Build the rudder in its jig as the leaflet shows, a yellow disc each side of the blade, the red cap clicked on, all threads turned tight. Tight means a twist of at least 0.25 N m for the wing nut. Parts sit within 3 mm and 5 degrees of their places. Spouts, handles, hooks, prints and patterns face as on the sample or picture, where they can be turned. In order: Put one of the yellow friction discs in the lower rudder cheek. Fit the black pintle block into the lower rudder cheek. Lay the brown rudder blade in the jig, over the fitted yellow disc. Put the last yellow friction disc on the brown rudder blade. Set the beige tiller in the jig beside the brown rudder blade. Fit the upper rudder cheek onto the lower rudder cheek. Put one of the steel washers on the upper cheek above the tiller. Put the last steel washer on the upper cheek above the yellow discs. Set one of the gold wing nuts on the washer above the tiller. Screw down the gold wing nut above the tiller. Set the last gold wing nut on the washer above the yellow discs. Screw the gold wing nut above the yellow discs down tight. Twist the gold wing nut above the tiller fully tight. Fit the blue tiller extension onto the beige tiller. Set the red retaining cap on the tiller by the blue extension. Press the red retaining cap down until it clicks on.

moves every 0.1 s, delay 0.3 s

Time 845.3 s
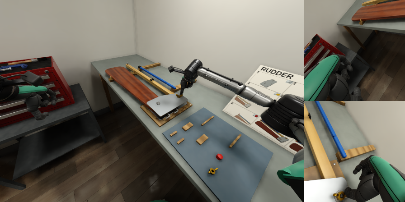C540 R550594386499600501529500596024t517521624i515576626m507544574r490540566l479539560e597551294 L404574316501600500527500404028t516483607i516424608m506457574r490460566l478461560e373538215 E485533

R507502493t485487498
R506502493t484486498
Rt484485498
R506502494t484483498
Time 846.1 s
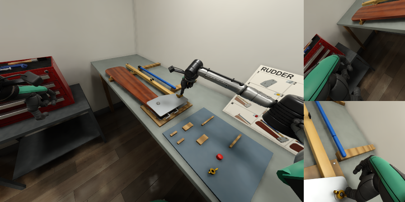C540 R550594385499600501530499596023t517522624i515576626m507544574r490540566l479539560e598550293 L404574315501600500527500404028t516483607i516424608m506457574r490460566l478461560e373538215 E485533

Rt482480497
Rt482479497
R505502496t482479497
R504502499t482479497
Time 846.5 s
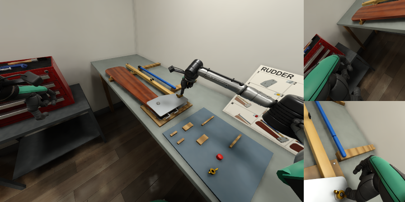C540 R550593385499600501530499596025t516520624i515576626m507544574r490540566l479539560e598550293 L404574315501600500527500404028t516483607i516424608m506457574r490460566l478461560e373538215 E485533

R503502501t483480497
R501501503t484481497
R501498504
R501494504t489487497
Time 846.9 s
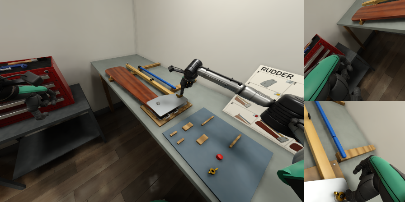C540 R549594386499600501530500596029t514516624i515576626m507544574r490540566l479539560e597551294 L404574315501600500527500404028t516483607i516424608m506457574r490460566l478461560e373538215 E485533

R501488502t495492498
R501482499t500496499
R493480481t507506501
R483483461t512512502e516493489
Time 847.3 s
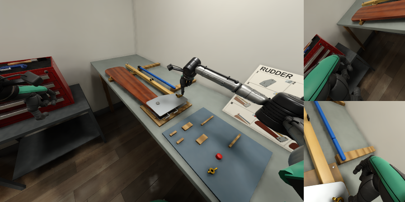C540 R549592389500600500529500596039t502506623i515576626m507544574r490540566l479539560e594551296 L404574316500600500527500404028t516483607i516424608m506457574r490460566l478461560e373538215 E485533

R486490466t511512502
R495496485t507508501
hold
R500501500t501502500
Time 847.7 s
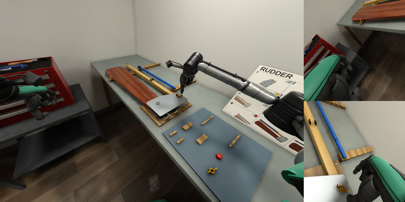C540 R545585381500600501529499596036t508509623i515576626m507544574r490540566l479539560e597548294 L404574316500600500527500404028t516483607i516424608m506457574r490460566l478461560e373538215 E485533

R500500500
hold
B501505495
B504515485
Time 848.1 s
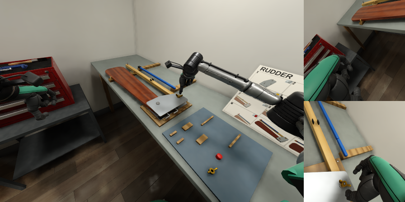C540 R544585377500600500529500596028t515517624i515576626m507544574r490540566l479539560e599548293 L404574316500600500527500404028t516483607i516424608m506457574r490460566l478461560e373538215 E485533

B507527472
B511538461
B514547452
B516554445
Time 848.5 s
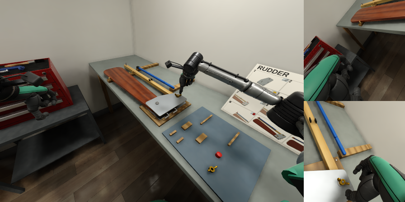C540 R544585377500600500529500596028t515517624i515576626m507544574r490540566l479539560e597548294 L403573316500600500527500404028t516483607i516424608m506457574r490460566l478461560e371538216 E485533

B517559439
B518561436
B518560437
B518557441
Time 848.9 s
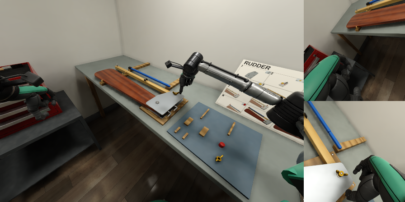C540 R544584377500600500529500596028t515517624i515576626m507544574r490540566l479539560e598548294 L404574316500600500527500404028t516483607i516424608m506457574r490460566l478461560e373538216 E485533

B516551447
B513544454
B509534464
B506523475
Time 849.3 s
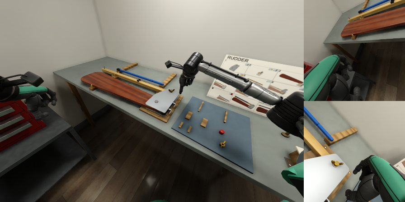C540 R544584377500600500529500596028t515517624i515576626m507544574r490540566l479539560e601548296 L404574316501600500527500404028t516483607i516424608m506457574r490460566l478461560e376538213 E485533

B503511488
hold
hold
hold
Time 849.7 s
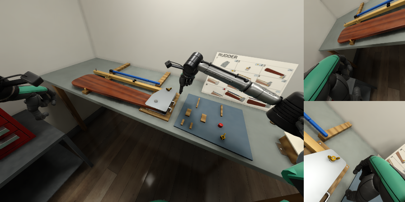C540 R544584377500600500529500596028t515517624i515576626m507544574r490540566l479539560e600548294 L404574316501600500527500404028t516483607i516424608m506457574r490460566l478461560e375538215 E485533

hold
hold
hold
hold
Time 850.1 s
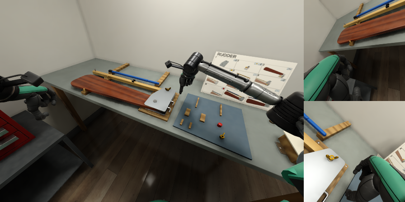C540 R544585377500600500529500596028t515517624i515576626m507544574r490540566l479539560e598548294 L404574316500600500527500404028t516483607i516424608m506457574r490460566l478461560e372538216 E485533

hold
R504500494500496500500t500503500i500495499
R508500487500492500500t500505500
R514501477500486500500i500496500
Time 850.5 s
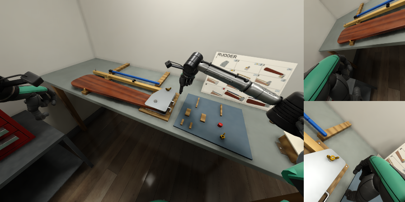C540 R544585377500600500529500596028t515517624i515576626m507544574r490540566l479539560e599548294 L404574316500600500527500404028t516483607i516424608m506457574r490460566l478461560e373538216 E485533

R520501468501480500500t501500500i500500501
R525501460501475500500t501507499i501492499m500500499r500500499l500500499
R527502455500473500500t500501500i500499500m499500500r500501500l500501500
R527502454500472500500t500505500i500494499
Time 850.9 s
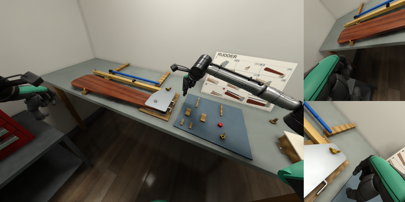C540 R548585372500600500517500599022t515521624i515572625m507544574r490540566l479539560e605547288 L404574316501600500527500404028t516483607i516424608m506457574r490460566l478461560e373538215 E485533

R527502454500471501500t499499500i499503500m500500501r500500501l500500501
R528503454499471501500t500499500
R529503454499471500500e508479447
R529502455500471500500
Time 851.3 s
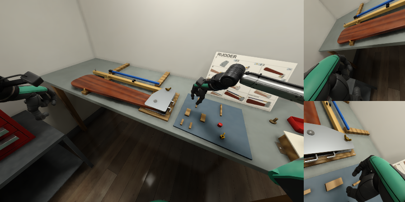C540 R558586353501600502478499598017t515524624i515568625m506544574r490541566l479539559e621538265 L404574316500600500527500404028t516483607i516424608m506457574r490460566l478461560e373538216 E485533

R528502455500471501500
R527504456499472501500
R525506458499473501500
R521510465499478501500
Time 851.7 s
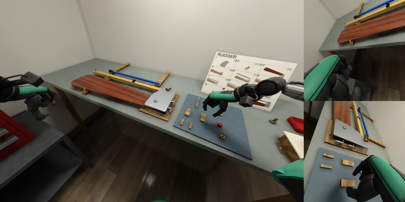C540 R572588331500600502435498576019t515523624i515571625m507544574r490540567l479539560e625528241 L404574316500600500527500404028t516483607i516424608m506457574r490460566l478461560e373538216 E485533

R516513474499483501500
R510514484499489501500
R505512493
R502507498
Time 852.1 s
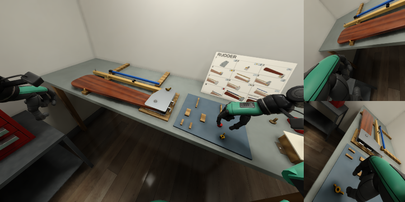C540 R581591316498600502414498551019t515523624i515571625m507544574r490540567l479539560e624527226 L404574316500600500527500404028t516483607i516424608m506457574r490460566l478461560e373538216 E485533

R501502499
hold
R500500500500499500500
hold
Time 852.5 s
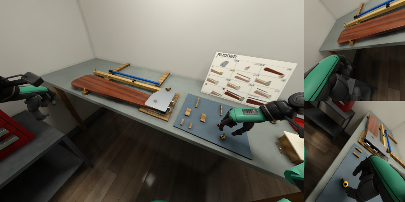C540 R584595312497600501410497543019t515523624i515571625m507544574r490540567l479539560e624528224 L404574316500600500527500404028t516483607i516424608m506457574r490460566l478461560e373538216 E485533

hold
E498501
E481502
E452505
E423508
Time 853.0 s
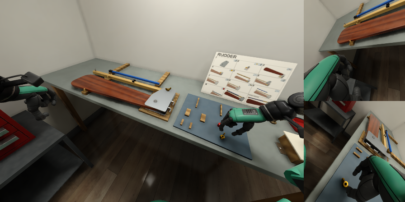C540 R584596312497600501409497542019t515523624i515571625m507544574r490540567l479539560e624528224 L404574316500600500527500404028t516483607i516424608m506457574r490460566l478461560e373538216 E485533

E408509
E415508
E442505
hold
